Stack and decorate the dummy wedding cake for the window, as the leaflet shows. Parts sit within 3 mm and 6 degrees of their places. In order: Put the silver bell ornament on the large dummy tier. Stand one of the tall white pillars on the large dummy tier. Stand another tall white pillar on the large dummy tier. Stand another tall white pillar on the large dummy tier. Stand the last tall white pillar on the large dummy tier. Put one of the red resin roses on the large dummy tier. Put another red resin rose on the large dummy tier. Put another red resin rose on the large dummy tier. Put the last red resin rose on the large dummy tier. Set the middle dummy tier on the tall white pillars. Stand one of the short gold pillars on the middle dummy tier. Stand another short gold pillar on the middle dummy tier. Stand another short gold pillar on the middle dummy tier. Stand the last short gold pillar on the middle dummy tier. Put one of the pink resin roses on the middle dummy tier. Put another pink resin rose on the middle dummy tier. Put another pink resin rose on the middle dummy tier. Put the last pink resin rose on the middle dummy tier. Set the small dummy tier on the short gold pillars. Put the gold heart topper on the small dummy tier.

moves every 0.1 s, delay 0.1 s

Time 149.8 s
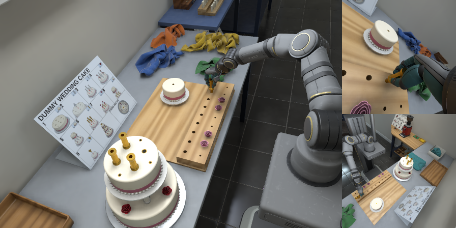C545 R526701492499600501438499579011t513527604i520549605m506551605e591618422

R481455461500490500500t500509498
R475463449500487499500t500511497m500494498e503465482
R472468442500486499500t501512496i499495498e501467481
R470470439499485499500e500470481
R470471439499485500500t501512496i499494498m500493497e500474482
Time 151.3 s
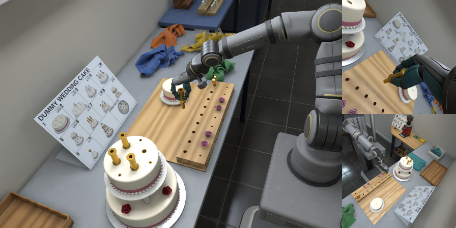C545 R490660425499600501405499530010t513527604i520549605m505551605e590591405

R470471439499485500500
R470471439499484500500
R470471439500484500500e475498496
R470471439500484500500
R470471438500484500500e468505499
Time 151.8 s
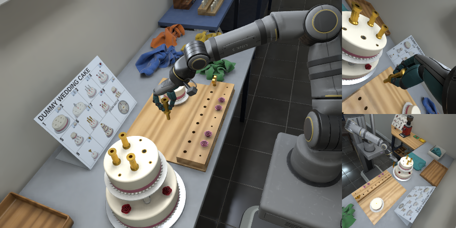C545 R479650403500600501401499511010t513527604i520549605m505551605e584591405

R470472438500484500500
R471478440499485500500
R472486443500485500500
R476496450500487500500
R481505460500490500500
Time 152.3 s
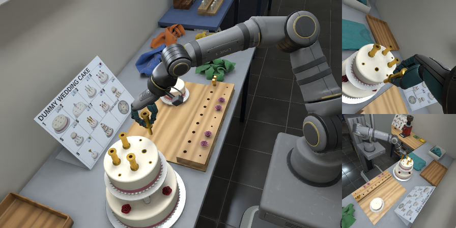C545 R465641378500600501401500488010t513527604i520549605m505551605e567594403

R487512473499493500500
R493514486
R497512495
hold
R500503500
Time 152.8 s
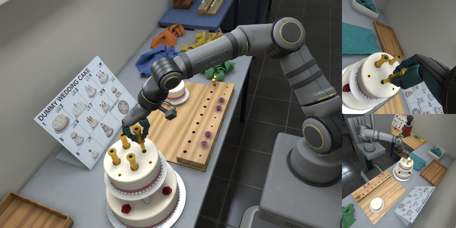C545 R461645371500600500402500482010t513527604i520549605m505551605e561596402

hold
hold
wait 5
R501502501501500502500
R502505501502500503500
R502509501502500503500t500512496m499492496
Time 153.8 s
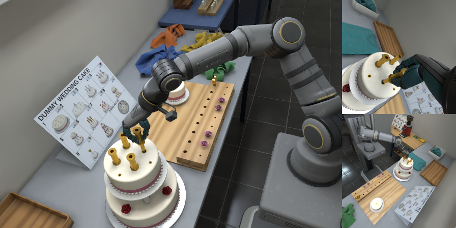C545 R461646371498600501402499482010t513527604i520549605m505551605e562595402

R502513501
R501519501
R501523500
R500523500
R500520500
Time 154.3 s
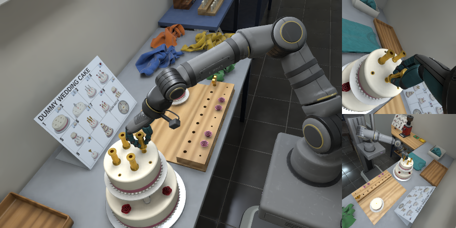C545 R462653371497600502402497482010t513527604i520548605m505551605e562596403

R500513501
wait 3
Rt499509498i499496499m500494498
R500500501t500503499i500499499m500498499
Rt500499500i500501500m500501500
Rt500499500i500501500m500501500
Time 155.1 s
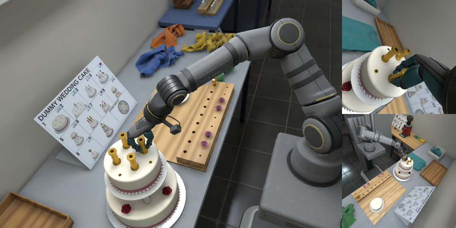C545 R462656371497600502402497482012t513526604i520550605m505552605e561596403

R500499501t500498500i500502500m500502500
R500496501t500498500i500502500m500502500
R500483501t500494500i500508500m500506500
R501469501t500498500i500505500m500502500e506493496
R505457504500502500500t500493500i500509500m500507500
R511455510500505500500t500491500i500510500m500509500
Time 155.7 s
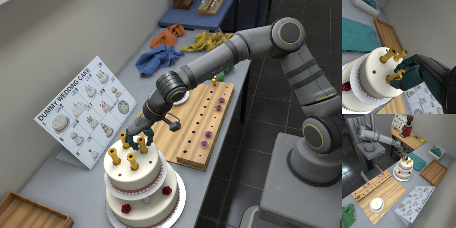C545 R462651371497600502402497482022t513521604i520556605m505557605e563595402

R522468520500510500500t500492500
R532489530499514500500
R538515535499517499500m501502500
R538535537499518499500
R537548535499517499500e532485489
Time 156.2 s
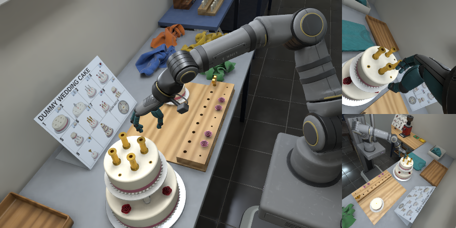C545 R472644380497600502400497498040t513513604i520566605m505566605e577589401

R536554535499517499500
R536556534499517499500
R535557534500517499500
R535557533500516499500
R535556533500516499500
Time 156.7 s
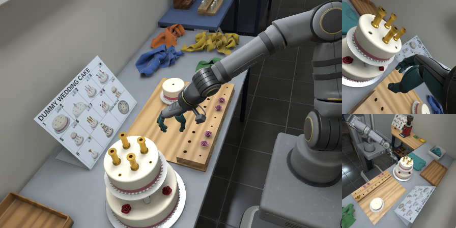C545 R487666393498600502402498522040t513513604i520566605m506566605e583582392

R534552531499515499500e484491480
R532548529499515499500e493506510
R531547529499514499500e504522540
R531550530499515500500
R528552529500514501500
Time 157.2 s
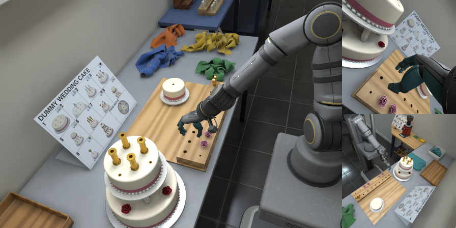C545 R501687405500600501409500541040t513513604i520566605m506566605e581585397

R524554524500512501500
R517550517500509501500
R510544510e502545536
R504533505t500502500i500499500m500499500e499534525
R501523502t500507500i500497500m500497500e498525516
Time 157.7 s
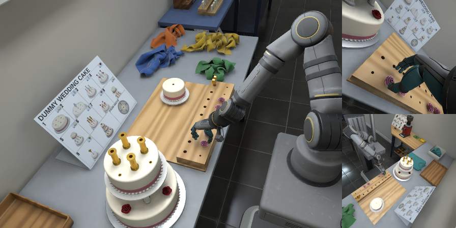C545 R509707413499600500415499553040t513513604i520566605m506566605e584603415

R500513500t500502500i500499500m500499500e498515509
R500507500t500506500i500497500m500497500
Rt500498500i500499500m500499500
hold
Ri500501500m500501500
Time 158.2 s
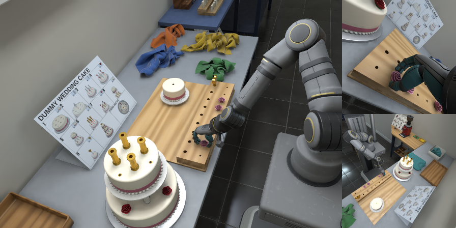C545 R509711413499600501416499554033t513517604i520563605m506563605e584607417

hold
hold
R500498500
R500497500t500503500i500498500m500497500
Rt500505500i500495500m500495500
hold
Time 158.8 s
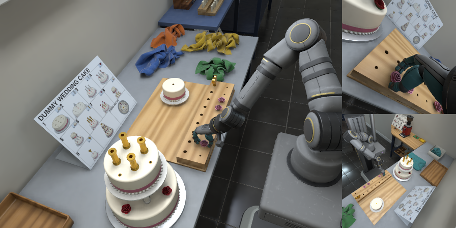C545 R509711413499600501416499554033t513516604i520563605m506562605e584606417

Rt500504500i500496500m500495500
Rt500499500i500496500m500495500
Ri500496500m499500500
Ri500496500m500501500
Ri500496500
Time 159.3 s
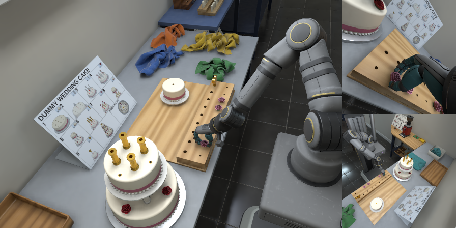C545 R509711413499600501416499554027t513517604i520556605m505558605e584606417

Rt500502500i499500500m500499500
Rt500507499i499499499m500496499
R500497500t501508499
R500484501i500497499
R498468500t501507499i500496500m500496499
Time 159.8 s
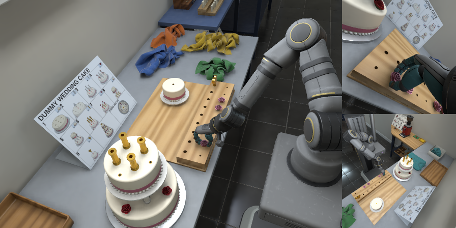C545 R509710413499600501416499554025t513519604i520556605m506557605e584605416

R489452494500499500500t500509498i500495499e499454464
R479443487500497499500m500495498e492448452
R467442480500496499500t500510498i499494498
R460443476500495500500i499495499m499494498
R454444473500494501500m499495499e483470451
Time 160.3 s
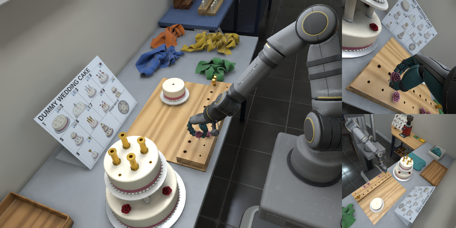C545 R501689409501600501414500551024t513519604i520555605m506557605e580586398

R452444472500494501500e489482466
R452445472499494501500e493493485
R453446471499494500500e493501499
R455446472499494500500
R455447472499494500500
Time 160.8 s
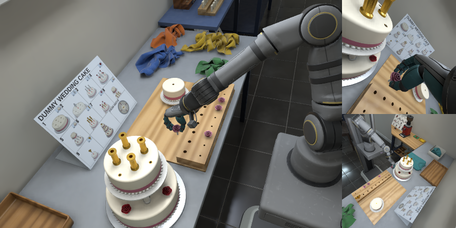C545 R483669399500600501410499544024t513519604i520555605m505557605e576582391

R455446473499494500500
R454447473499494500500
R454447473500494500500
R454447472500494500500
R453448472500493500500
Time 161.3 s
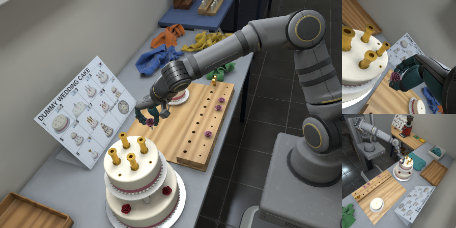C545 R465648389500600501407499537024t513519604i520555605m505557605e568586394

R452452472500493500500
R451468472500493500500
R451488472500494500500t501512498i499494499m500494498
R456513475500495501500t501514497i499493498
R463532480500496501500m500493498
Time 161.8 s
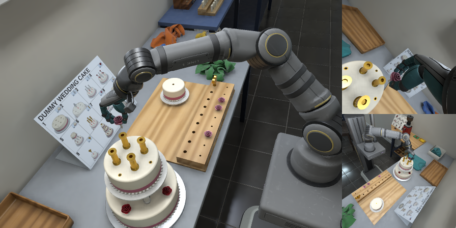C545 R443635377501600501404500527024t513519604i520555606m505557605e545597389

R474538486500497501500
R484536491
R492528496
R497520498
R499513501
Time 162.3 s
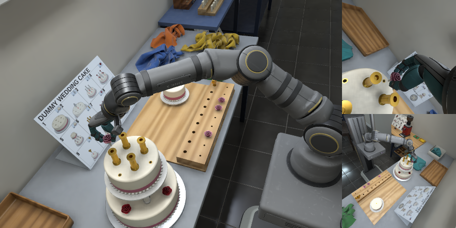C545 R436647373500600501403500525023t513519604i520554605m505556606e539604387

R500508501
R500505501
hold
hold
hold
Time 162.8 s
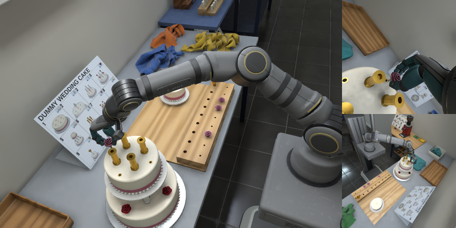C545 R436651373500600501403500525023t513519604i520554605m505556606e538604388

hold
R500501500500499502500
R500503499501499504500
R500505499
R501507499
R501512500
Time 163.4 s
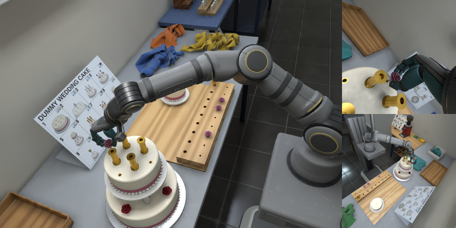C545 R436652373497600502403496524023t513519604i520554605m505556606e539604388

R500516501
R500517501
R500516501
R501511500
hold
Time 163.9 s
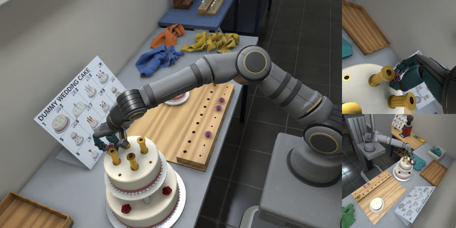C545 R435658373496600502403496524023t513519604i520554605m505556606e539605389

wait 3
R500500501t500507499i500497499m500497499
Rt500501500i500500501m500499500
Rt500499500i500501500m500501500
Rt500498500i500501500m500502500
R500499501t500498500i500502500m500502500
R500496501t500498500i500503500m500503500
R500483501t500494500i500509500m500507500
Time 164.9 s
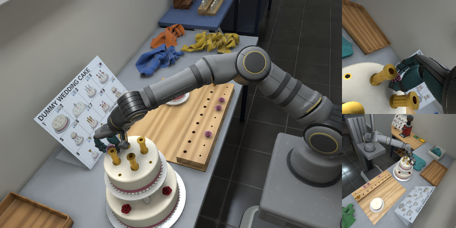C545 R436659373496600502403496524029t512516605i520557606m505559606e539605389

R501468501t501500500i500504500m500502500
R506453504t500497500i500506500m500505500
R514447509500502500500t500499500
R527456519500504500500
R540472528499507500500
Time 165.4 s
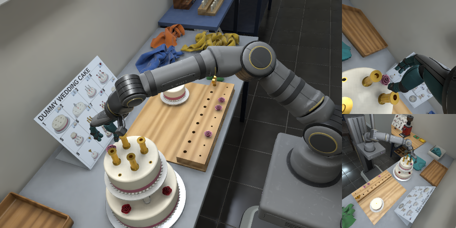C545 R439643375496600502403496525040t513513605i520565606m505566606e543600389

R549496535499508499500
R552516537499509499500
R551532537500509499500
R550541536500509499500
R549545535500509498500
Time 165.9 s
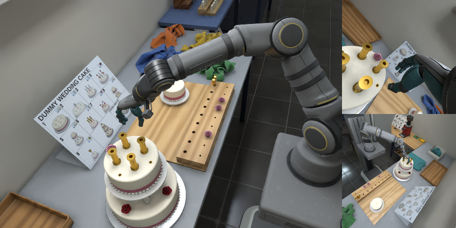C545 R457646387496600502407496535040t513513605i520565606m505566606e559591394

R548546534499509498500
R548546534499508499500
R548546534499508499500e524487491
R548546534500508499500
R548546534500508499500
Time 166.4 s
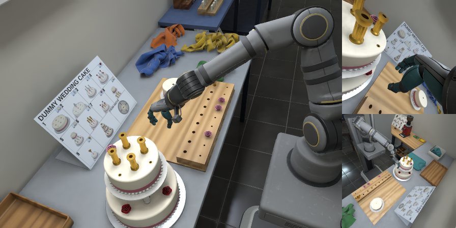C545 R478666401497600501412497547040t513513605i520565606m505566606e574584392

R547546534500508499500
R547546534499508499500
R547546534499509499500e508505513
R548546534499509499500e512513526
R547546533499508499500e518520537
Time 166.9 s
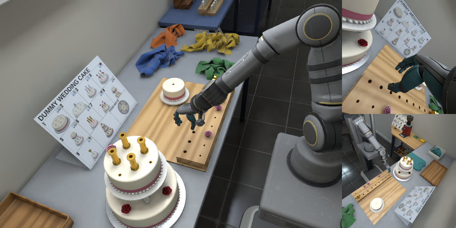C545 R496683413499600501417498556040t513513605i520565606m505566606e576582391

R545546532500508499500e522527542
R539547528500507499500e522534544
R532547523500506500500
R521543515
R512536509t500502500i500499500m500499500
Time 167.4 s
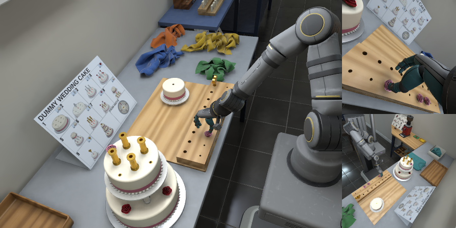C545 R513702424500600500423500564040t513513605i520565606m505566606e584593407

R504526504t500506499i500497499m500497499
R501518502t500502500i500498500
Ri500499500
hold
hold
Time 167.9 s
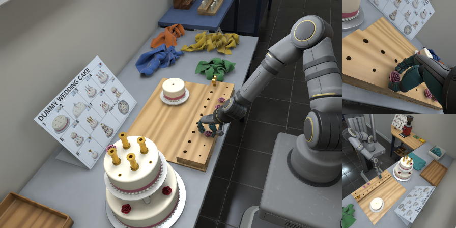C545 R515711425499600500424499565035t513515605i520563606m505563605e586603415

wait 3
R500500500t500505500i500494500m500496500
hold
Rt500505500i500494500m500496501
Rt500501500i500494500m500496501
Ri500496500m500495500
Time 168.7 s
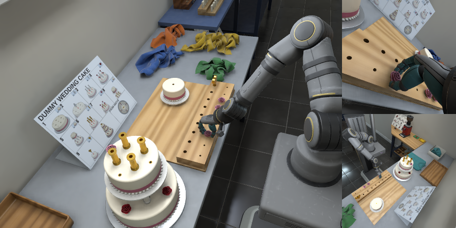C545 R515711425499600500424499565027t513519605i520558606m505559605e586604415

Ri500499500m500494500
Rt500503499i500498499m500499499
Rt501509499i499495499m500498499
Rt501513497i499493498m500496498
hold
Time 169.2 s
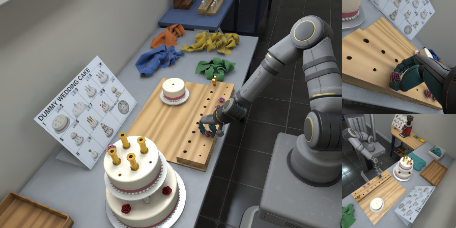C545 R515711425499600500424499565024t513519605i520555606m505556605e586604415

R500492500m500495498
R500478500e502479485
R496461496500499500500t501512497e500464471
R489449488500498500500m500495498e495453457
R481444478500495500500i499493498e488450446
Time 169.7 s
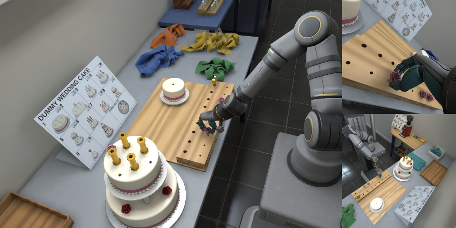C545 R514701424499600501423499564024t512519604i520555605m505556605e586594408

R473445469500494499500e482453439
R469448464500492499500t501513497e480459434
R466450462500492500500m500494498e483468435
R465450461500491501500t501514497e491477444
R464449461500492501500e500485461
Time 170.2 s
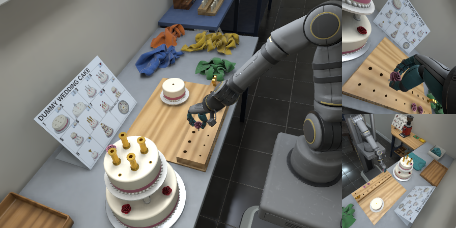C545 R503682413501600501418500557024t512519604i520555605m506556605e580580388

R464450460499491501500i499492498
R465451459499491500500t502515497
R466452459499491500500
R466451459499491500500i498492498
R466451460499491500500m499493498
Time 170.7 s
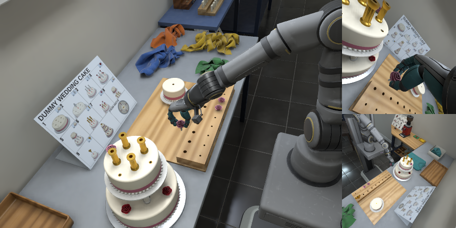C545 R488662397500600501412499547023t513519604i521555605m506556605e580576379

R466450461499491500500
R466451461499491500500
R466451461500492500500
R465453460500492500500
R463455459500491500500
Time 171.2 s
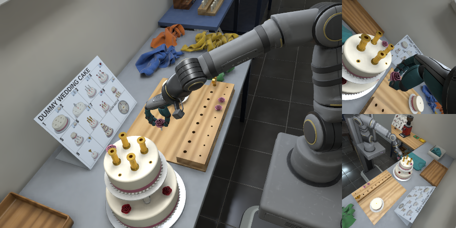C545 R474643382500600501407499536023t513519605i520555606m505556605e577578383

R460464456500490500500
R457476452500489500500
R456493450500489500500
R456508450500489500500
R461522455500490500500
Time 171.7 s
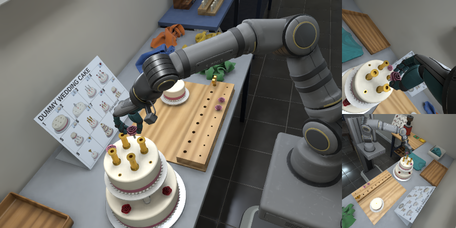C545 R457632364500600501403500523023t513519605i520555606m505556605e560585385

R468534463500492500500
R477539473500494501500
R485538483500496501500
R492531491
R496523496
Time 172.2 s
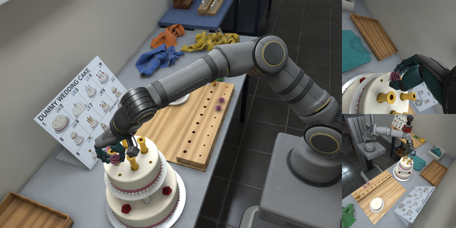C545 R445646352500600501401500513023t513519605i520555606m505556605e544595382

R499515499t500515497m500494498
R500510500
R500506501
R500504501
hold
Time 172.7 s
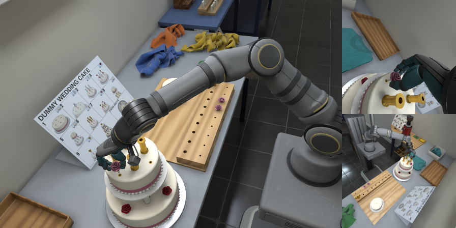C545 R445651351500600501401500513023t512519605i520555606m505556605e543596382

hold
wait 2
R501501501498500501500
R501503501497500501500
R501505501
R500507501
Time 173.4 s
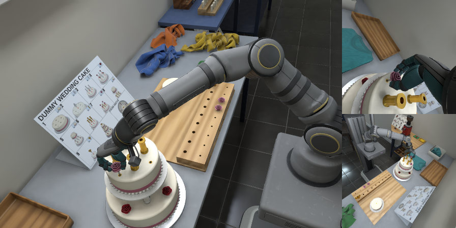C545 R445652351499600499401499513023t512519605i520555606m505556605e543596383

R500511501
R500515501
R500517501
R501516501
R500511501
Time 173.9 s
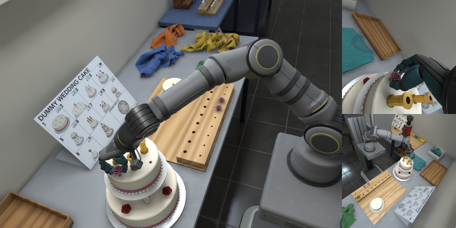C545 R445657351499600498401499513023t512519605i520555606m505556605e542597384

hold
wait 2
Rt501512497i499494498m500495498
R500500501500499500500t500504499i500498499m500498499
Rt500499500i500501500m500501500
R501499501500500500500t500499500i500501500m500501500
